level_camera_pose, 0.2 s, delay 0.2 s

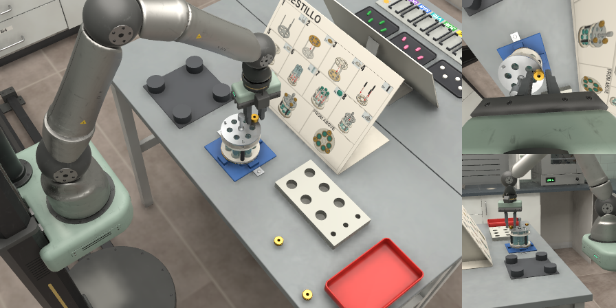R 58 1035 867, 0 100 0, 92 0 39, 26. Base. Camera 2004, 0 81 59, 100 0 0
R515759467500600500592500539026 B500500500

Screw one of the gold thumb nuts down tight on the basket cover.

R514759467500600500589500545016
